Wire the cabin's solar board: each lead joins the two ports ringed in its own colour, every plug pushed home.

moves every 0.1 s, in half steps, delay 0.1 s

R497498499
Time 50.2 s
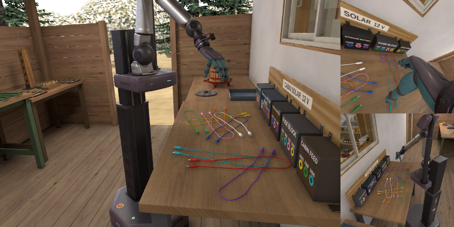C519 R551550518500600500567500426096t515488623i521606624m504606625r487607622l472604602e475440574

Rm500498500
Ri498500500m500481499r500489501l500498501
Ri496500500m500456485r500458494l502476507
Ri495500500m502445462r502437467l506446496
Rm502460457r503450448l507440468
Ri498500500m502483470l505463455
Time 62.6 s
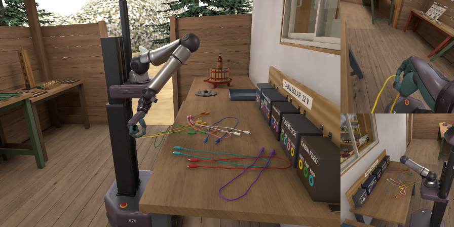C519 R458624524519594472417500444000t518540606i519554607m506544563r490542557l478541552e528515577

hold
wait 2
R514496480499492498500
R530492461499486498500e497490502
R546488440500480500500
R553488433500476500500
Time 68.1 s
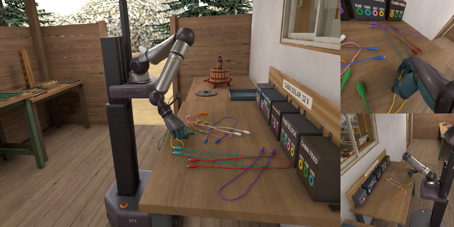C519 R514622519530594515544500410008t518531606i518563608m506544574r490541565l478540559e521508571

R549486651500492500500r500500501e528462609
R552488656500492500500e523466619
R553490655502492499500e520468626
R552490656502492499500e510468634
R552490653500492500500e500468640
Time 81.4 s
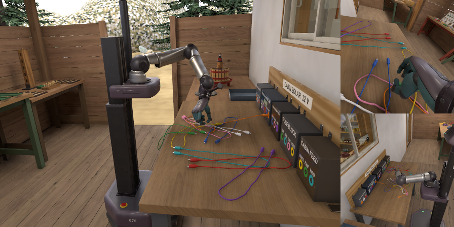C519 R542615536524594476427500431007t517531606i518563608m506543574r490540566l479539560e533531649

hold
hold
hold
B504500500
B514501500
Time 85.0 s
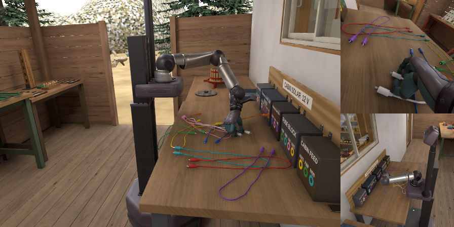C519 R583630529524594474426500433011t517529606i518566607m506543574r490540566l479539560e575543640

Rt500504501i500495501
hold
hold
Rt500503500i501495500
Ri501495500
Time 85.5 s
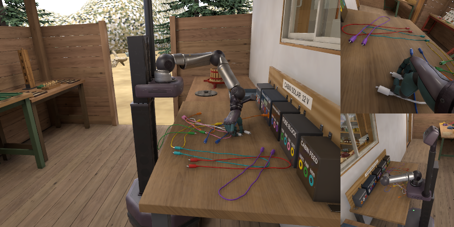C519 R583630529523594474426500433006t518532606i518562608m506543574r490540566l479539560e575543640

Rt500502500i501495500
Rt500502499i500496498
Rt501509496i502490495m500500497r500500498l500500498
Rt502515492i503486491r500500497l501500497
Rt502515493i503486492m500500497r500500497
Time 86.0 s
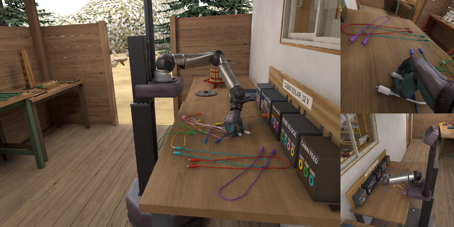C519 R583630529523594474426500433002t518533606i519557607m506543573r490540565l479539559e575543640

R497496499t501515493m500500497r500500497l501501497
R498474501m500500497r500500497
R498446504m500500497r500500497l500500498
R501416513500498500500t501510495i502490495m500500497r500500497l500500498
R507400531500494500500t501506497i501493497m500500497l500501498
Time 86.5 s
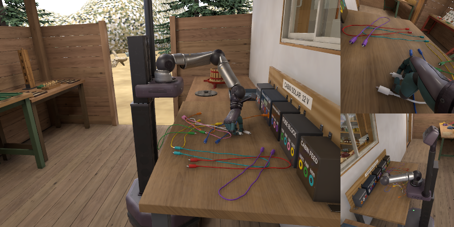C519 R583627529523594474426500433001t517534606i518557607m507543568r490540560l479540555e575541641

R515396561500490500500m500500497r500501498l500501498e461438570
R522398587500486500500m500500497r500501498l500501498e445442591
R528404612500482500500t501508496i502491495m500501498
R530408624500480500500t501509496i502490494r499501499l500501499
R532410630500480500500t501511495i502488493m500501499l500501499
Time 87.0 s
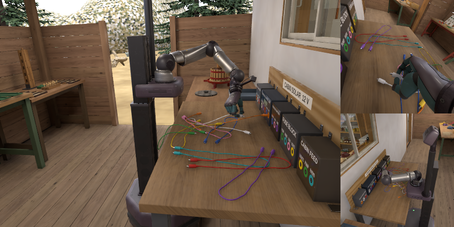C519 R587607542525594476431500428001t517534606i518557608m507544563r490541557l478541552e567527655

R534414634500478500500t502512494i503487492r500502499
R536420637501478502500t502514493i503486492
R536432642501478502500t502515492i503485491e396478583
R538446645500476500500e396492576
R539464650500476500500
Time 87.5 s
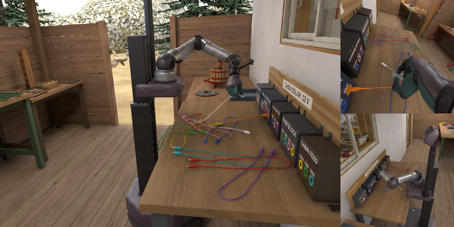C519 R595589571528594480443500418001t517534606i519557608m507545562r490543556l478542551e546519676

R541482653502476499500
R539502654502476499500
R538524652502476499500t502512494i502488493
R539542650500476500500t502507497i501492496
R538558645500476500500t501506497i501493496e450546533
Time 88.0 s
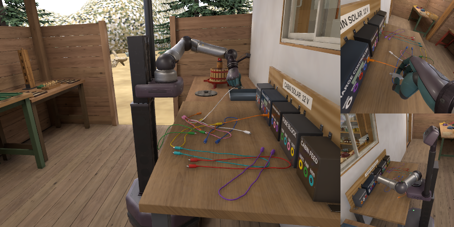C519 R604586602531594485458500409001t517534606i518557608m507545562r490543556l478542551e528520688

R536568642501476502500e463556527
R535576640503476501500
R535578635503478501500t501507497
R540578628502478499500
R545574610500482500500t501506497
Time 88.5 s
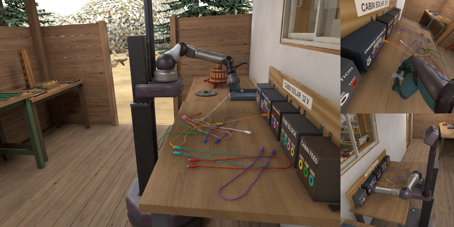C519 R612600632533594491473500404002t517534606i518557608m507545562r490543556l478542551e519531694

R551564577500486500500t501507497
R549548543t501508496i502491495
R535528519t501509496i502490494
R517512506502498499500t501506497i501492496
R505502501
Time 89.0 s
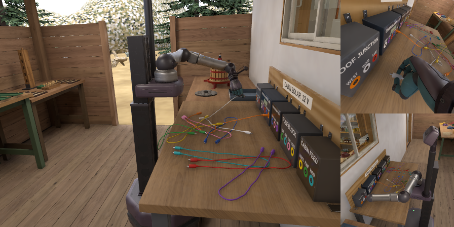C519 R622613648533594493482499402002t517534606i518557608m507545562r490543556l478542551e524540694

hold
hold
hold
R520498495500504500500
R541498491500508500500
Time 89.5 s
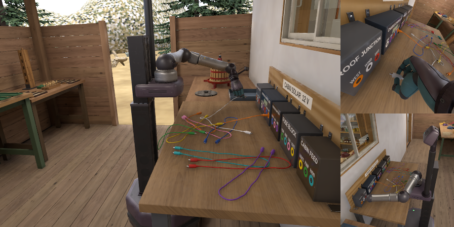C519 R623613649534594494483500402002t517534606i518557608m507545562r490543556l478542551e524540693

R566502486500514500500
R575508485502516499500e581530460
R567518488502512499500
R552526490
R533522492
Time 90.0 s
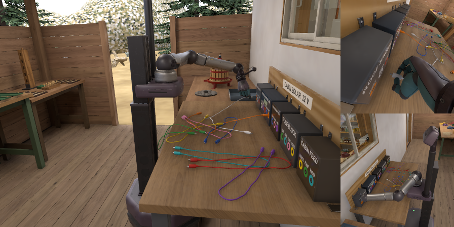C519 R635615646533594491475500403002t517534606i518557608m507545562r490543556l478542551e537544687

R520512495
R514504496
R515500498
R511498498
hold
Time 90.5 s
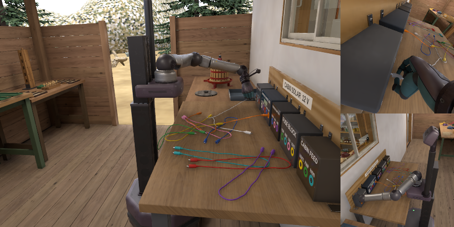C519 R641618645533594491474500404002t517534606i518557608m507545562r490543556l478542551e543547683

Rt502508497i502491495
Rt502509496i502489494
Rt503511495i503488493
Rt503512494i503486492
R506498499t504519489i503480486m500500501
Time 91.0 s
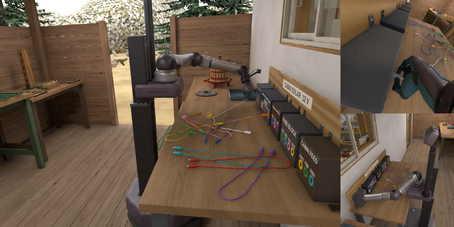C519 R641618645533594491474500404001t517535606i520558608m507545562r490543556l478542551e543547683

R510496501t505524484i500476480
R515496498t506525483i505476480
R520496498t507526483i506475480
R522496498m500500499
R522496501
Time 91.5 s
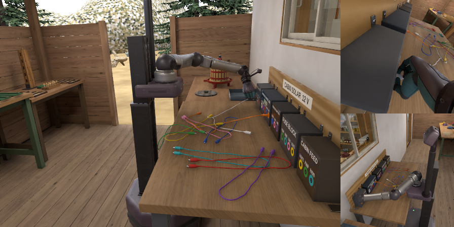C519 R642618645533594491473500404000t515536605i518557608m507545563r490543556l478542551e545548682

R522496501
hold
hold
Rt507524483
hold
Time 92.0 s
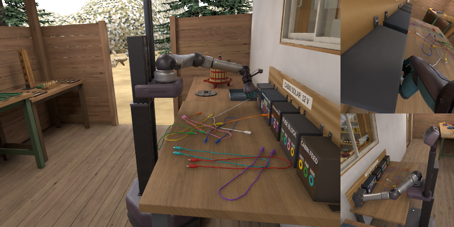C519 R644618645533594491473500404000t514537605i518558608m507545562r490543556l478542551e546548681

hold
R504496500t504513493i503485492
R499498498t501500500i500499500
R497498499500500500500t501498500i500502500
Rt501496500i500503499
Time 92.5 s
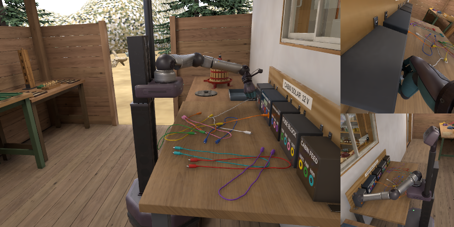C519 R644618645534594491473500404001t513536605i518559608m507545562r490543556l478542551e546548681

Rt500496501i500502499
R495494499t500497500
R482478501t500500499i500501500
R468460498500494500500t501500499i500501500m500500502r500499501l500499501
R450454483500476500500t502500501m500499506r500497503
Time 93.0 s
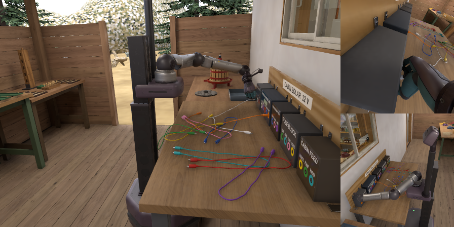C519 R644617645533594491473500404007t514532605i518562608m507545562r490543556l478542551e546547682

R434460465500454500500t503499501m500498507r500498506l501498505e406444554
R427476444500436500500m500499507r500499504l501499504
R425488433500424500500m500500506r500500503
R429498424499418498500r500500502l500499504
R430502423499418498500l500499504
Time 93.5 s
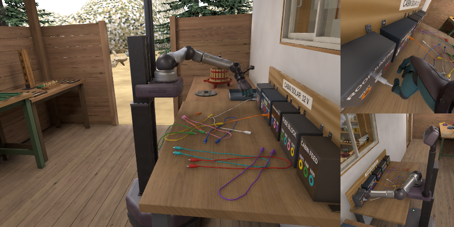C519 R632611639534594503505501400007t517531606i518563608m507543572r490540561l479540555e530534690

R433504428497424499500r500500502
R438502435496430500500r500500502
R443500441495434499500m500500501r500500502e597318292
R449496447498434497500r500500502e591358275
R451494450500430496500e573400283
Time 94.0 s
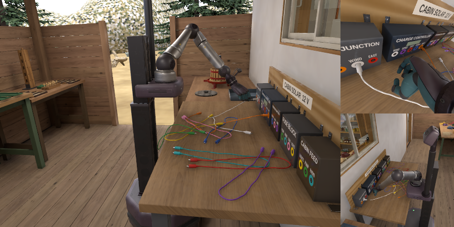C519 R618612625527594519555501416007t517531606i518563608m507543574r490540565l478539559e540496667

R449494449503426498500e555434289
R444498445503422498500
R440500438504418500500
R436502433504416500500
R434502430503414501500e503498323
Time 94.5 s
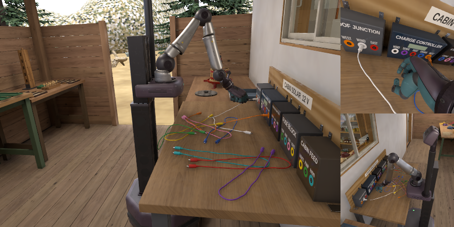C519 R607612614516594530589500455007t517531606i518563608m507543574r490540566l478539559e552481624

R432504429502412499500e495506351
R431506427500412500500e496516381
R430508426501412502500e502522406
R430508426499414503500
R430510426499414503500
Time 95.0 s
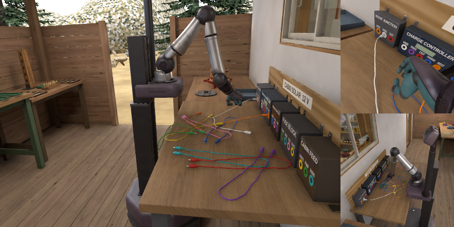C519 R594612601496594534599498515007t517531606i518563608m507543574r490540566l478539559e551481595

R430510426499414503500
R430510426499412503500
R429508428499412503500
R430506430499412503500
R430506430498414501500
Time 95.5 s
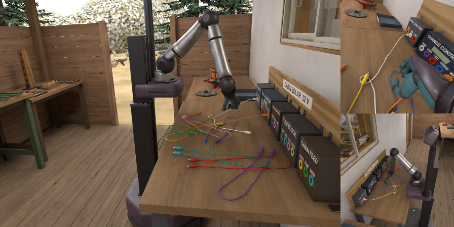C519 R579614586477594525571499570007t517531606i518563608m507543574r490540566l478539559e555488585

R431506432498414501500
R432508434498414501500
R434516437498416501500
R442530446498426501500e522536494
R457548460498446501500e525544487
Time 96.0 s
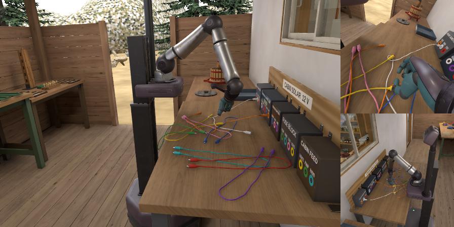C519 R564615572467594506518500598007t517531606i518563608m507543574r490540566l478539559e559495583

R474550476500468500500
R487536489500484500500
hold
R497504499
hold
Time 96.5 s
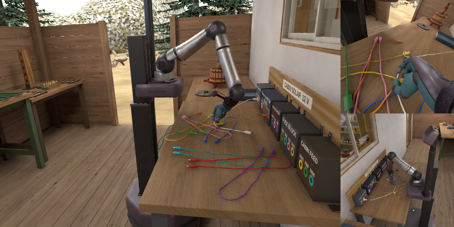C519 R559623566466594498493500600007t517531606i518563608m507543574r490540566l478539559e562501581

hold
R483512503498498501500
R470526504498494501500
R467538503
R478540502500496500500
R487530501
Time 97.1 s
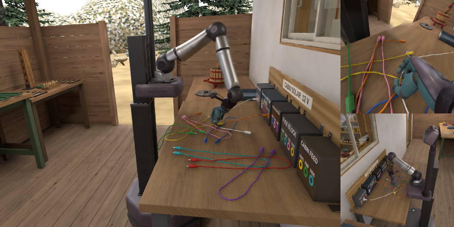C519 R555627566466594496490500600007t517531606i518563608m507543574r490540566l478539559e563503581

R494516501
hold
Rt501499501
hold
hold
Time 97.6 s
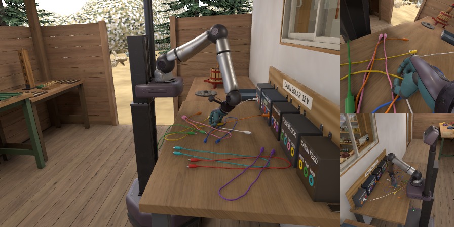C519 R554630567466594496490500599007t517531605i518563607m507543574r490540566l478539559e564505580

Rt500504501i500496501
hold
Ri500495501
Rt500503500i501495500
Ri501495500
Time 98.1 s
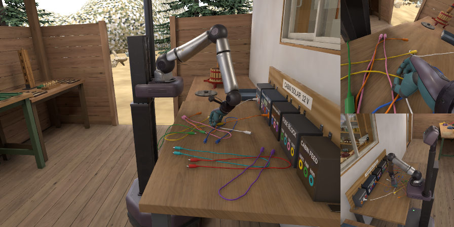C519 R554630567466594496490500599002t518534606i518559608m507543574r490540566l478539559e564505580

Rt499497500i500495500
Ri500496500
Ri500496500
Ri501496500
Rt500498501
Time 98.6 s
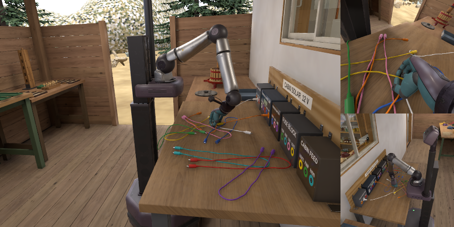C519 R554630567466594496490500599000t518534605i519552607m507543574r490540566l478539559e564506580

Ri501496499
Rt500502500i500498499m500500499
Rt500506498i500495497m500500497r500500497l501501498
Rt500509497i501492495
R497490499t501509497m500500497r500500497l501500497
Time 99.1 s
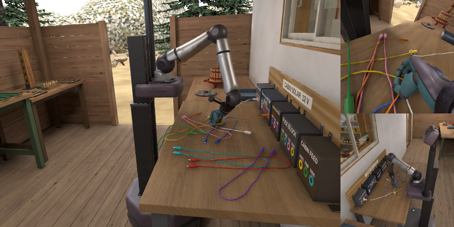C519 R554630567466594496490500599000t518535605i519549607m507543573r490540565l479539559e564506580

R497470499i502491495m500500497r500500497l500500498e500484523
R497448499500498500500t501509496m500500497l500500498e497470534
R498434501500496500500t500507498i501493496m500500497r500500497l500500498
R497438502500488500500t500505499i501495497m500500497r499500497l500501498
R494454506500478500500m500500497l500501498
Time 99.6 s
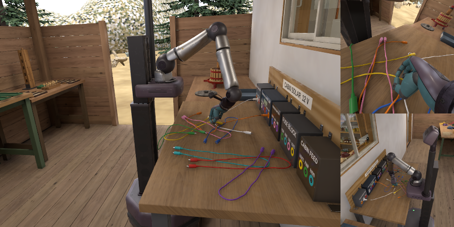C519 R554624566466594496489500599000t518536606i520549608m507544568r491540561l479540555e564501584

R492472507500468500500t500505498m500500497r500501498l500501498e508488551
R492486510500462500500l500501498e519504563
R489494509501460502500m500501498r500501499e526514571
R489498509500458500500r499501499e524516572
R488500507500458500500r499501499e523518573
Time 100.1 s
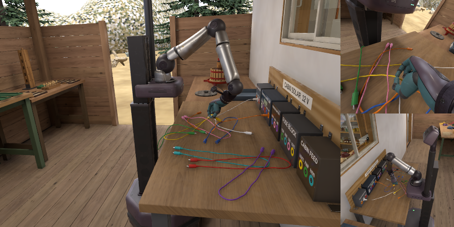C519 R553618568468594489468500595000t518536606i519549608m507544564r490541558l478541552e565498594

R490500506500460500500r500502499e519518570
R490500506500460500500e517518574
R489500509500460500500e513518576
R489500509500458500500e511520580
R488500507498458501500e508520579
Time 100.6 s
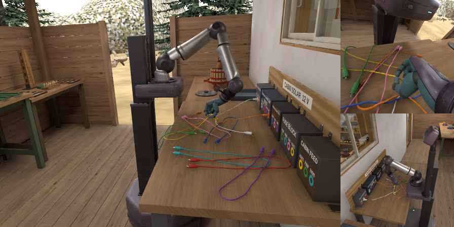C519 R551618569472594480442500582000t518536606i519549608m507545564r490543556l478541552e569501609

R488500507498460501500e504522580
R488500507500460500500e502522581
R488502507500460500500e499526580
R490506506500460500500e496528579
R490520506500466500500e501540572
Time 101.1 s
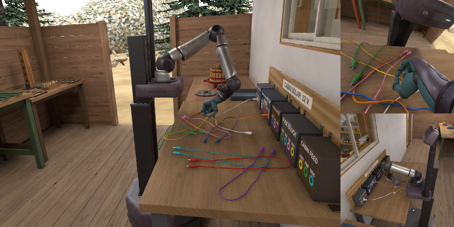C519 R549618570479594473421500561000t518536606i519549608m507545564r490543556l478541552e570505626

R491536505500474500500e507550554
R495550503
R498558504
R499548503
R498530501
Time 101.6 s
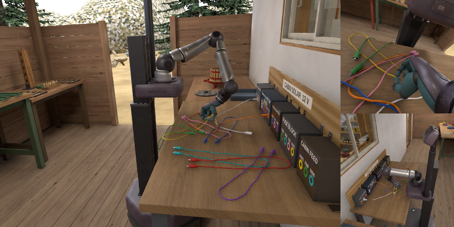C519 R548626571484594470412500547000t518536606i519549608m507545564r490543556l478541552e571515636

hold
hold
hold
R497500499
hold
